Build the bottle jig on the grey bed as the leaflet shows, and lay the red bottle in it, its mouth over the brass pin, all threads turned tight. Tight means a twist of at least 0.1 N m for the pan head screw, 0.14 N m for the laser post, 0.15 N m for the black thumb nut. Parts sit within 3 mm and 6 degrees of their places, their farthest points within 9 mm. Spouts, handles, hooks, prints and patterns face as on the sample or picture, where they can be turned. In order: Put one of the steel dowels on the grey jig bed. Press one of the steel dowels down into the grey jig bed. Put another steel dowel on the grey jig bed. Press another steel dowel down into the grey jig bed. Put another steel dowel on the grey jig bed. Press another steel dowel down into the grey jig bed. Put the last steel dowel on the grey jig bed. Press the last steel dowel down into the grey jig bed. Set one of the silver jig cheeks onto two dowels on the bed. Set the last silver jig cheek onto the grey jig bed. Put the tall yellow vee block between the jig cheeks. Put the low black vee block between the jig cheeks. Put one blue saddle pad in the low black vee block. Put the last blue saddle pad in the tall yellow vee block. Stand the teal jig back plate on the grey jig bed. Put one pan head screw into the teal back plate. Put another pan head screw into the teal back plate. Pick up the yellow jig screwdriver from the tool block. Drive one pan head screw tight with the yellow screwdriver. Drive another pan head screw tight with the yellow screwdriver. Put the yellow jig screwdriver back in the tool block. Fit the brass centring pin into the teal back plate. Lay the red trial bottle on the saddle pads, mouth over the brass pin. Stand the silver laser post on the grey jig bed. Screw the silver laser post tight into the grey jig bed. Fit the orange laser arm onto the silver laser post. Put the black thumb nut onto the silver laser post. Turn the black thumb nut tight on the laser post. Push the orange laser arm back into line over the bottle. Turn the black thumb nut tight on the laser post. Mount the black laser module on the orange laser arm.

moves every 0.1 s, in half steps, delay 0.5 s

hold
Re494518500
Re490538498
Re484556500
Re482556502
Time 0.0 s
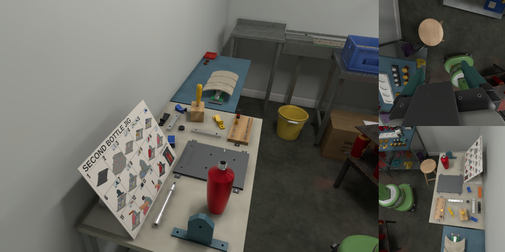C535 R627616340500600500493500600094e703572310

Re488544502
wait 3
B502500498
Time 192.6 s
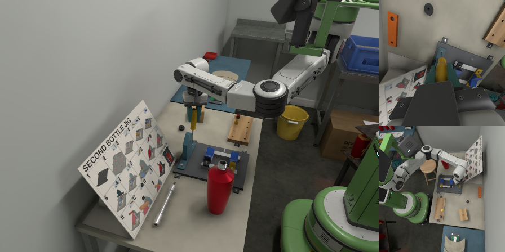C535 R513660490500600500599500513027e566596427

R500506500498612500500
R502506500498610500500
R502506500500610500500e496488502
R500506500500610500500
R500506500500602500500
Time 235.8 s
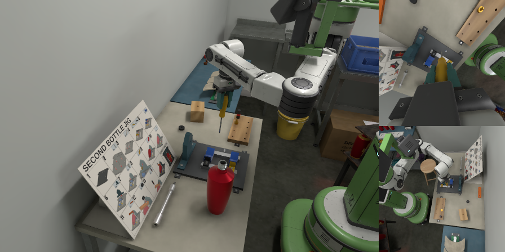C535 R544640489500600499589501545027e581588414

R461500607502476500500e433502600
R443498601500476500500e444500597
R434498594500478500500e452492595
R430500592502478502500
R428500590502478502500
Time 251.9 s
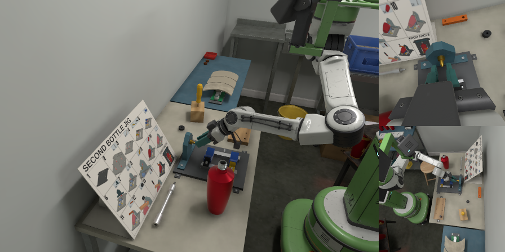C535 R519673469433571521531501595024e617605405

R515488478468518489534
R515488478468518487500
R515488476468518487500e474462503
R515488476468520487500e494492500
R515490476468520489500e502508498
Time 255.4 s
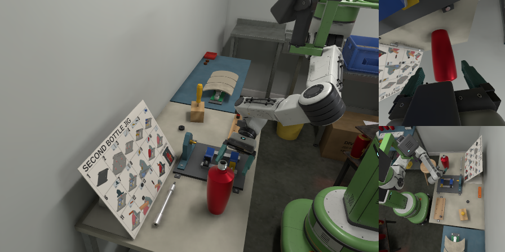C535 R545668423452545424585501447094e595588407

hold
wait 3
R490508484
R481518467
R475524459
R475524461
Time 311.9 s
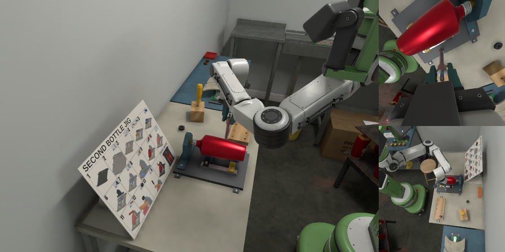C535 R550656483500600500413500549029e564606402

hold
R500500500500500500500
hold
hold
hold
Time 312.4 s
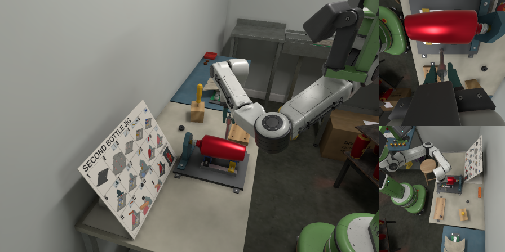C535 R550656483500600500401500511029e565611402

R500498500500508500500
R500498500500544500500e494480496
R502498500500584500500
R500498500500606500500
R500498500500610500500e486460496
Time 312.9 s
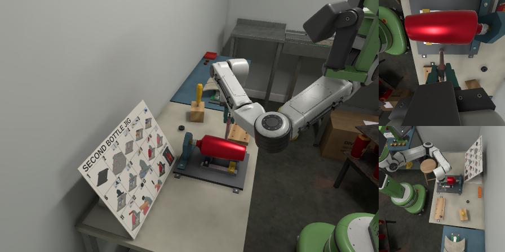C535 R550656483500600500401500511021e565611403

R500498500500610500500
R500498500500610502500
R500498500500610502500e490466502
R500498500500610502500
R500498500500610502500
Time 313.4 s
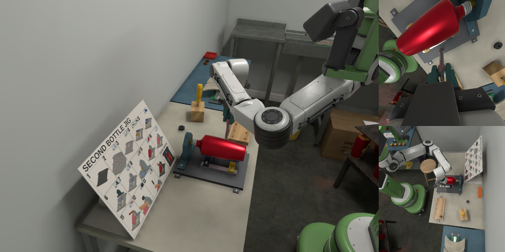C535 R550656483500600500425500566021e564606402

R500498502500610502500e492472500
R500498502500610502500
R500498500500612502500e494472498
R500498500500610502500
R500498500500610502500e494474504
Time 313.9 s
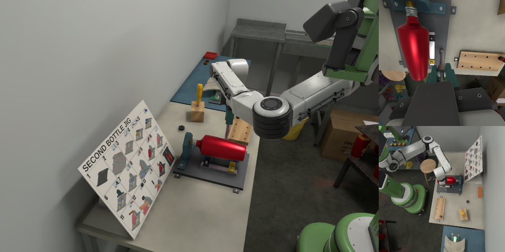C535 R550656483500600500515500599021e561597401

R500498502502610502500
R500498500502610502500e496474502
R500498502500610500500e498494500
R500498500500610500500e504514496
R500498500500610500500
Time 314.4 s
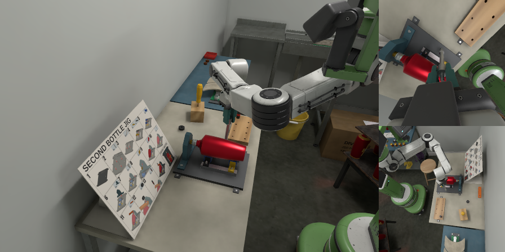C535 R550656483500600500591500541021e559590401

R500498500500610500500
R500498500500610500500
R502498500502610500500e502506500
R502498500502610500500
R500498500500612500500
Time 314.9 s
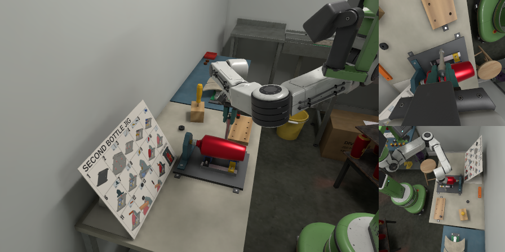C535 R550656483500600500584500445021e559588401

R500498500500612500500
R500500500500612500500e500498500
R500500502500612500500
R502500500500606500500e502506498
R502500500500568500500
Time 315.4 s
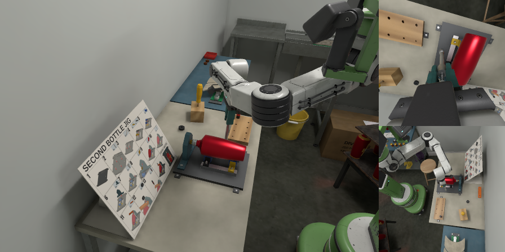C535 R550656483500600500500500400022e559587401

R500500500500528500500
hold
hold
R500500500500502500511
hold
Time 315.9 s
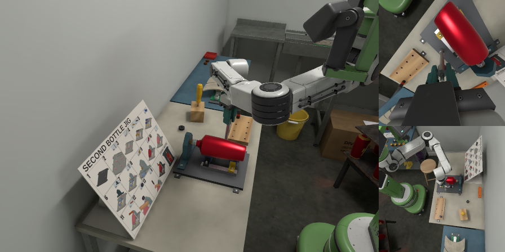C535 R550656483500600500419500441022e559586401

hold
hold
hold
hold
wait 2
R502478500
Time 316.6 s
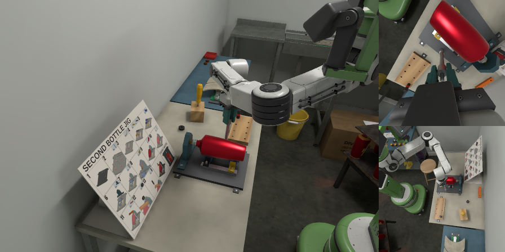C535 R550656483500600500416500446028e559587401

R502458500e502498494
R500444500e502504498
R500440500e502508498
R500444500e500498498
R500458500500492500540e498488500
R500476500500454500540
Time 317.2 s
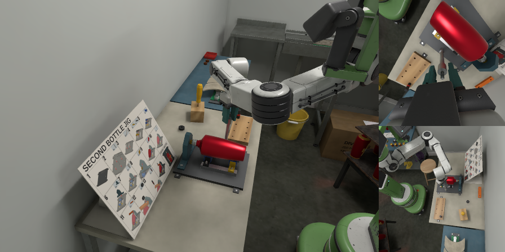C535 R550653483500600500416500446032e559586401

R500490500500414500540
R500498500500392500540
R500502502500386500540e500512504
R500500502500386500540
R500500500500386500532
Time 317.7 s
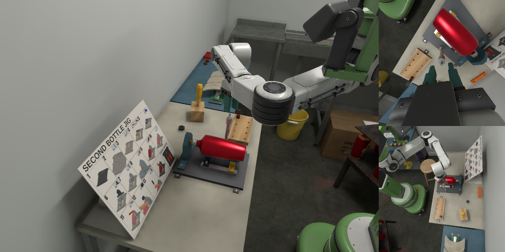C535 R550640483500600500419500441032e559585400

R500500500500386500500e502514500
R502500500500386500500
R500498500500386500500
R500500500500386500500e502516500
R500500500500386500500e498486496
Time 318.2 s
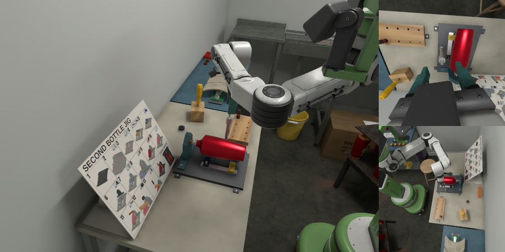C535 R550640483500600500504500400072e559588401

R502500500500386500500e496476500
R502498500500386500500
R500500500500394500500
R500500500500432500500e502510498
hold
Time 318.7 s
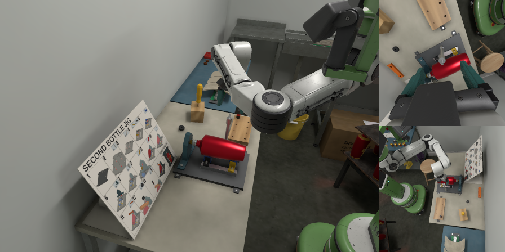C535 R550640483500600500588500452090e560593401

hold
hold
R500498500 B501498500
B505490500
B510479500
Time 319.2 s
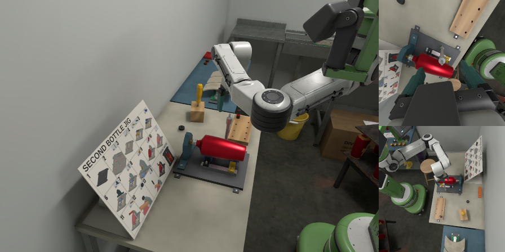C535 R550640483499600500595501532090e560592401

B515468500
B519459500
B522452500
B525447500
B527444500
B527442499
